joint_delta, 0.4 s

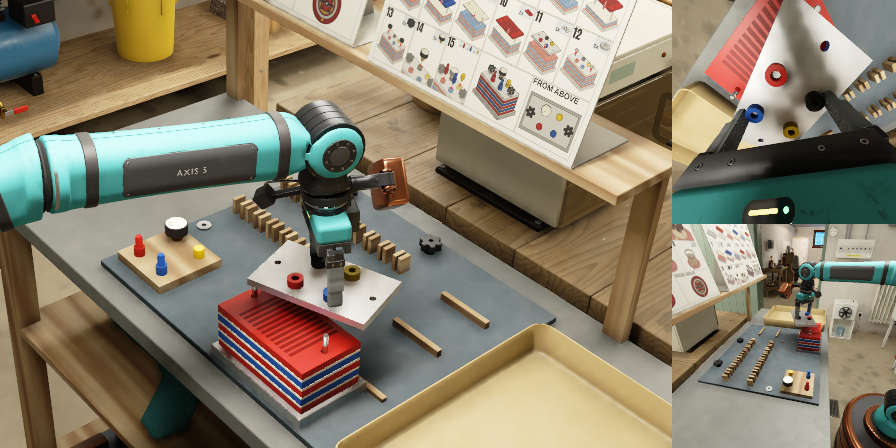R joints 21 -3 96 0 84 11, 601 -203 184, 5 -1 -100, 53 85 1, 104. Base. Camera -331 -1087 1146, 60 56 -56, 71 -71 5

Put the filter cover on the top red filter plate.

R503458553498513670490 B500500500
